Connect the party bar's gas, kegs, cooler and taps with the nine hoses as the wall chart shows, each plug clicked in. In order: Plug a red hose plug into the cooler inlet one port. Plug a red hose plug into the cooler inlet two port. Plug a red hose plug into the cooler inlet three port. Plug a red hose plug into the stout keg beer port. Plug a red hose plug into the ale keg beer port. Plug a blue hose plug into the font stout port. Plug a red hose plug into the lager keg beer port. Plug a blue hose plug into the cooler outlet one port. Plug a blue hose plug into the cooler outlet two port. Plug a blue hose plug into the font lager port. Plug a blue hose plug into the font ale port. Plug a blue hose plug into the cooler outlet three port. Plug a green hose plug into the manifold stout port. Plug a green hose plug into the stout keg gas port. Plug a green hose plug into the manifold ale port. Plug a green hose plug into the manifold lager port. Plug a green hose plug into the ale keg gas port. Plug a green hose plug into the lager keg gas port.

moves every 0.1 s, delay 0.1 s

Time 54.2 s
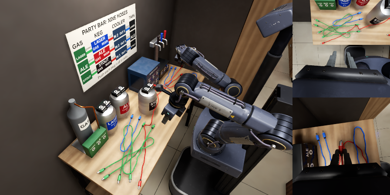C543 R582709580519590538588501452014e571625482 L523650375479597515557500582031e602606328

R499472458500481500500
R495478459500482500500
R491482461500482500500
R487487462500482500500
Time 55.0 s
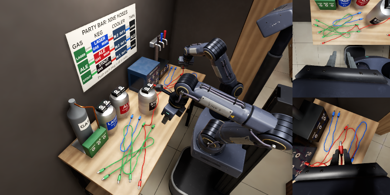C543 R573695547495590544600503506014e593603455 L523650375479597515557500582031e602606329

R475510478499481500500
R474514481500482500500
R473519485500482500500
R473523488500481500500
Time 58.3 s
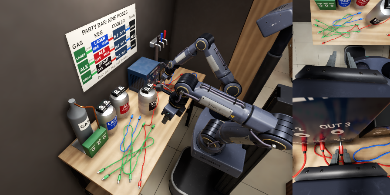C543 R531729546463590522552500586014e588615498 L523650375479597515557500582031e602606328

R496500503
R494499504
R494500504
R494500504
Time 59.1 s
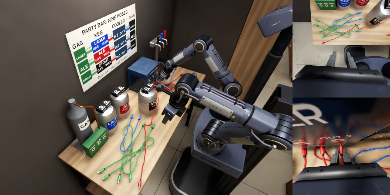C543 R528729547464591521552501586014e586617498 L523649375479597515557500582031e602606328

R490501507
hold
R493500505
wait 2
R495500503
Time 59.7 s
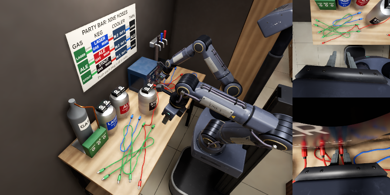C543 R527729548464591521551501586014e585618498 L523649375479597515557500582031e602606328

R499500501
R501500500
R502500499
R502500499
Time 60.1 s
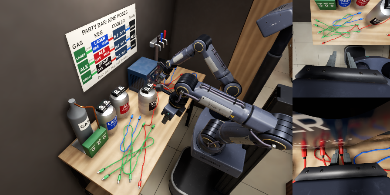C543 R527729548463590522552500586014e586617499 L522650375479597515557500582031e602606329

hold
hold
R502500499500500500517
hold
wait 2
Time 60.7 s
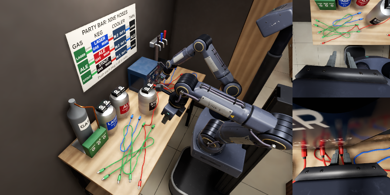C543 R527729548463590522552500586014e586617499 L522650375479597515557500582031e602606328

hold
hold
hold
hold
R505491498 L501498499500496501500
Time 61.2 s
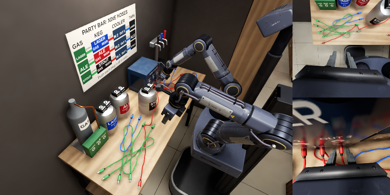C543 R528729547463590522552500586031e586617499 L523649375479597515557500582031e602606328

R508481495 L500498498501492501500
R511473493 L499500495501488502500
R514470492499500500500 L498503493500485502500
R521467492497498501500 L496507491500483503500
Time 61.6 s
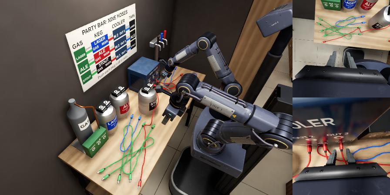C543 R532719545463590522552501586031e592610494 L522650374475596511543501590031e604606330

R528464491495497502500 L494510489500482504500
R534463491493497503500 L494513487500482504500
R536463490492496504500 L494515486500482504500
R538465490491496504500 L492517486499482504500
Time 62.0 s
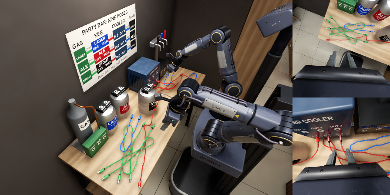C543 R543706542459590513548509587031e607602494 L519655369468595505521502598031e607606331

R538464489492497504500 L491518486499482503500
R539464488493497503500 L491520485499482503500
R539464486494496502500 L490521484499482503500
R538465486495496500500 L490521485499482503500
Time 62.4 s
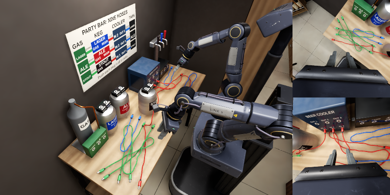C543 R562688536453588500542522588031e637595490 L514664362464593493490504599031e607603337

R538466486497496498500 L489522486499481503500
R537465485499496497500 L489524486499481502500
R538465485501496495500 L489525486499482502500
R539465484503496493500 L488526486499482502500
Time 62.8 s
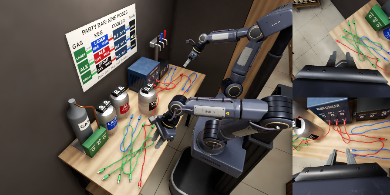C543 R578674530456590496538522590031e662597486 L509675356465592481463505593031e601598343

R539465484505496492500 L488526486500481502500
R539466484507496491500e542519491 L488527487500481502500
R538466483508496490500 L488529487500482501500
R535468483508496491500 L487529488500482501500
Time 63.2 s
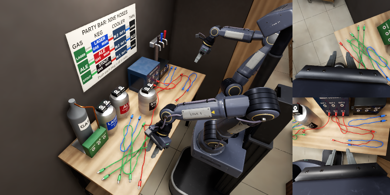C543 R593661524466594502534511593031e677603483 L505685351469591473441504581031e591595347

R530472485506496492500 L487529488500482502500
R523478488503497494500 L488532489500481502500
R514485492501499497500 L488532490501481501500
R507492496 L488533491501482501500
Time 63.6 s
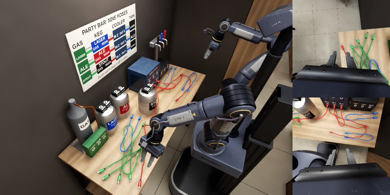C543 R604650518475596508531501595031e688609479 L498700346477591465419502559031e569596351

R502497498500500499500 L489535491500482501500
L490537493500482502500
L492538493500482502500
L494539495500483502500
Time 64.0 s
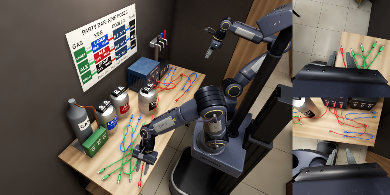C543 R605649517475597508531500595031e688609479 L494714343485591461408501538031e554600353

L497537496500485501500
L499530499500491501500
L501520500500496501500
L501510500
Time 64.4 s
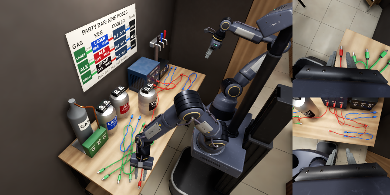C543 R605649517476597508531500595031e687609479 L493729342491590458402500521031e538608357

L501503500
hold
hold
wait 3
L499507499500498499500
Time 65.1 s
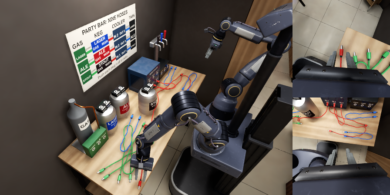C543 R605649517476597508531500595031e687609479 L493730342491590458402500520031e536609358

L498515498500497499500
L499515499501497500500
L500509500
L501506500500500500500
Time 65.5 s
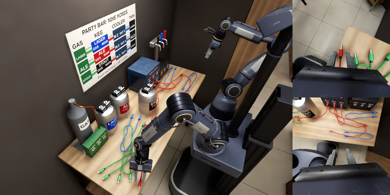C543 R605649517476597508531500595031e687609479 L492735341493591458401500517031e531612359

L501505499
L501505500
L501506500
L500506500
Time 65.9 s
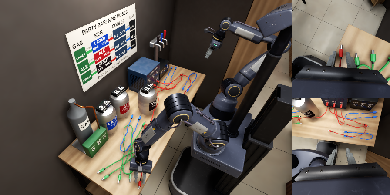C543 R605649517476597508531500595031e687609479 L492738341493591458401500517031e529614359

L500505499
L501503499
L501501500
hold
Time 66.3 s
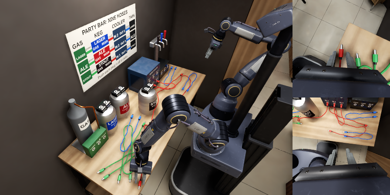C543 R605649517476597508531500595031e687609479 L492740341493591458401500517031e528616360

L501499500500500500469
hold
hold
hold
hold
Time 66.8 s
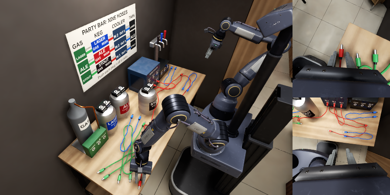C543 R605649517476597508531500595031e687609479 L492740341493591458401501517020e528616360

hold
hold
hold
L500490500
L501478500
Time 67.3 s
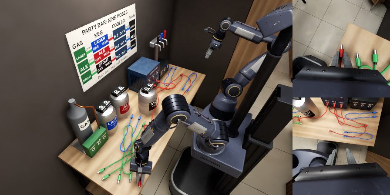C543 R605649517476597508531500595031e687609479 L493740341494591458401501517014e528616360

L503468503502500500500
L505462507505500499500
L509458517509500497500
L515458527511500495500
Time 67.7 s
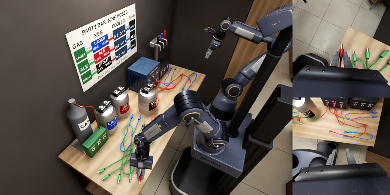C543 R605649517476597508531500595031e687609479 L494724345495593465401501517014e542605355

L520460535513500494500
L523463539514500494500
L524466541514501493500
L525467543515501493500
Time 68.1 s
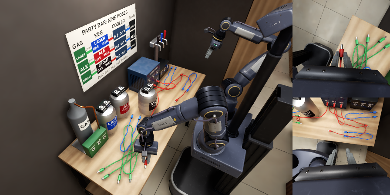C543 R605649517476597508531500595031e687609479 L502709359501598481402505518014e555600353

L525469544515501493500
L526471544515501493500
L527471545516502493500
L526472546516502493500
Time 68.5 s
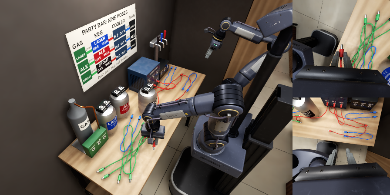C543 R605649517476597508531500595031e687609479 L513696377510599502403510521014e567596351

L527472547516502493500
L527474546516503493500
L527474547516503493500
L527475547516503493500
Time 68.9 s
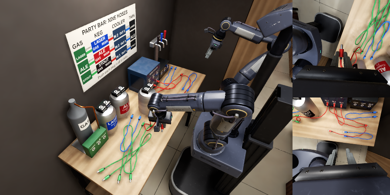C543 R605649517476597508531500595031e687609479 L524684397520595524405513528014e574595350

L528475547516503494500
L528476548516503494500
L527476548516503494500
L527476549517503494500
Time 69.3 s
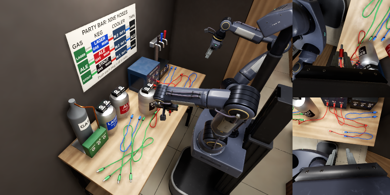C543 R605649517476597508531500595031e687609479 L537673420531584545408514537014e577595349

L527477548517503495500
L527477550517503495500
L525478549516503495500
L525479549516503496500
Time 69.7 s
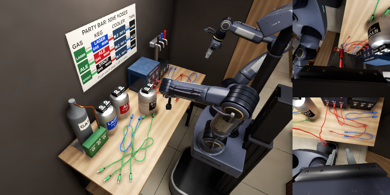C543 R605649518476597508531500595031e687609479 L547664438538571560411511543014e575595349

L524480550516502496500
L523480552516501496500
L520481553515501497500
L516483552514500497500
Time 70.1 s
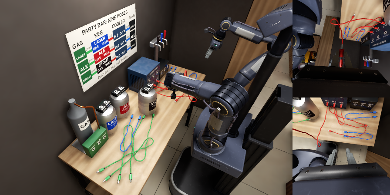C543 R605649518476597508531500595031e687609479 L558655462543552574413504549014e565596354

L511485553513498497500
L505488551511496498500
L497493541507491499500e478505519
L493497529504487499500
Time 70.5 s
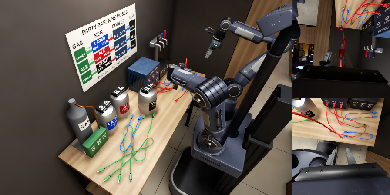C543 R605649518476597508531500595031e687609479 L561650481542540581411499546014e556597362

R501499499 L494499514502490499500
L498500503501496500500
L499500500
hold
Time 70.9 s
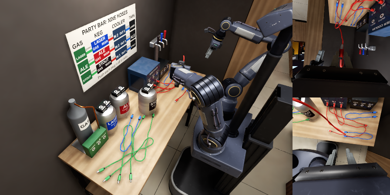C543 R605649518476597508531500595031e687609479 L559650487533538587407499536014e553598365

hold
L494500505500492500500
L487501511500484500500
L484502512500481500500
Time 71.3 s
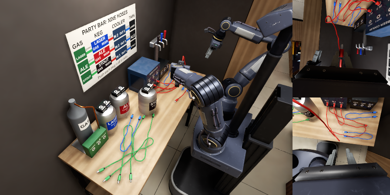C543 R605649518476597508531500595031e687609479 L557650489526538589404499529014e553598365

L482503509499481500500
L481502506499481499500
L480502505499481499500
L480504503498481500500e503498508
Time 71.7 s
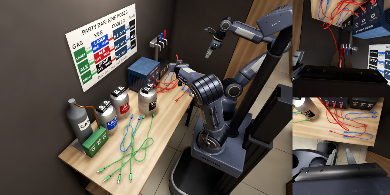C543 R605649518476597508531500595031e687609479 L549651493500539592400500500014e554597367

L480504502498481500500e505497510
L479504500498481499500e502498510
L477505499498480499500
L478505498498481499500
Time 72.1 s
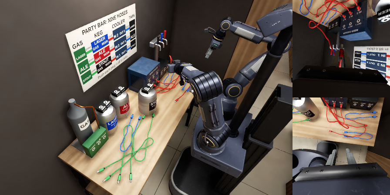C543 R605649518476597508531500595031e687609479 L539654494475543587404501473014e554597371

L478505497498481499500
L477506496499481499500
L477507495499481500500
L477507494499481500500
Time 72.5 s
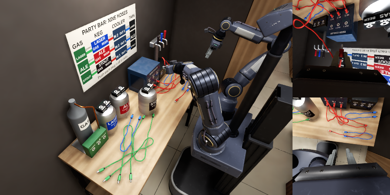C543 R605649518476597508531500595031e687609479 L530657493453545576415501447014e553597377

L477507494498481499500
L476507493499480499500
L477508492499480499500
L478509492500481500500
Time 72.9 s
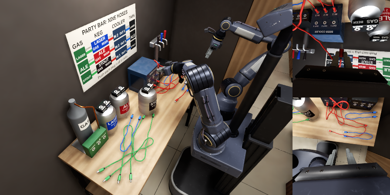C543 R605649518476597508531500595031e687609479 L519660490434547558434500425014e551598385

L478509491500481500500
L479510491500481501500
L481512491500481502500
L485513492501483503500
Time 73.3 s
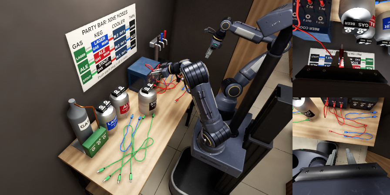C543 R605649518476597508531500595031e687609479 L509665487419547534461500408014e549602397

L489513493501485503500
L494514495501490502500
L498514498501495501500
L500509498
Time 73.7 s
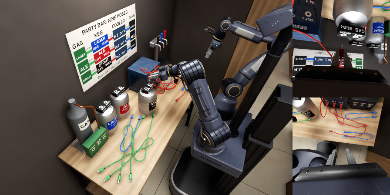C543 R605649518476597508531500595031e687609479 L506671485413544522476500403014e549605406

hold
hold
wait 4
L500500499
L500503498
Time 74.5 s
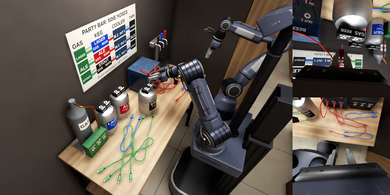C543 R605649518476597508531500595031e687609479 L506672485413544522476500403014e549605406

L500505498
L500505498
L500505498
L500505498
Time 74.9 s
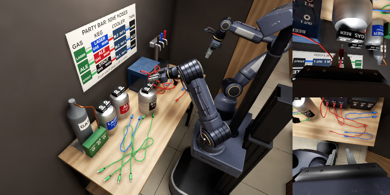C543 R605649518476597508531500595031e687609479 L506674485413544522476500403014e548606407

L499505498500500499500
L499505498
L500505498
L501505498
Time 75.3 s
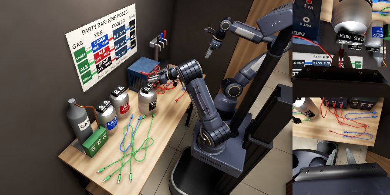C543 R605649518476597508531500595031e687609479 L505677485413545522476500403014e548607408

L501505499
L500505499
L500505499
L501507499
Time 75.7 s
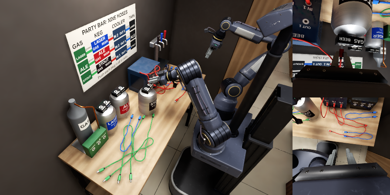C543 R605649518476597508531500595031e687609479 L505679484413544522476500403014e547607409

L502507499
L501507499
L501507499
L501509499
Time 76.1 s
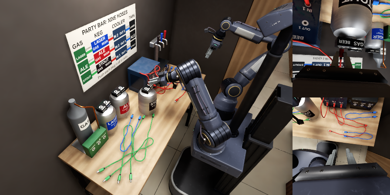C543 R605649518475597508531500595031e687609479 L505681484413543522476500403014e547608410

L500510499
L500512499499500498500
L500511499
L500511499
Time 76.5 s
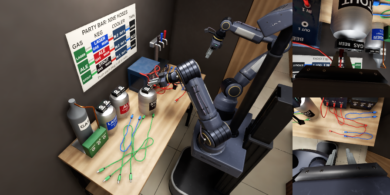C543 R605649518475597508531500595031e687609479 L505682484412542522476500403014e547609412

hold
hold
L500506499
L500501499
L499498499
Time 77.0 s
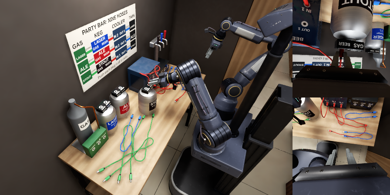C543 R605649518475597508531500595031e688609479 L505682484412542522476500403014e547609412

L500497499
L500496499
hold
hold
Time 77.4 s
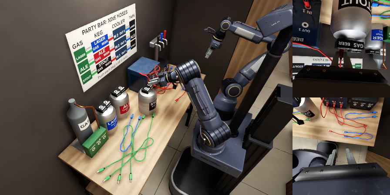C543 R605649518476597507531500595031e687609479 L505682484413545521476500403014e547608410

L500498499
L500501499
L500504499
L500507499
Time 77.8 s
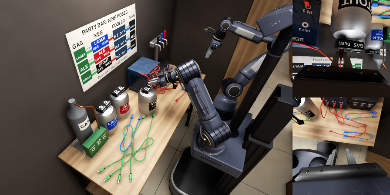C543 R605649518476597508531500595031e687609479 L505682484413545521476500403014e547608410

L500509499
L500511499
hold
hold
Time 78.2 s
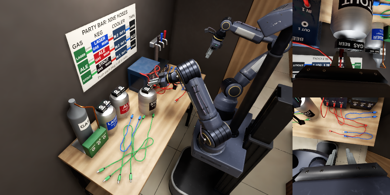C543 R605649518475597508531500595031e687609479 L505682484412542522476500403014e547609412

L499503499499500498500
L499505499499500497500
L499506499
hold
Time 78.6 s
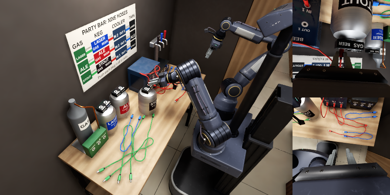C543 R605649518475597508531500595031e687609479 L505682484412543521476500403014e547609411

L499506499499501498500
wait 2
L499505499
L499504499
hold
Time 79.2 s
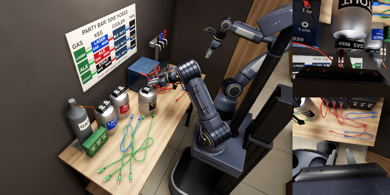C543 R605649518475597508531500595031e687609479 L505682484413543522476500403014e547609411

hold
L500500499500500500500
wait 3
L500499499
hold
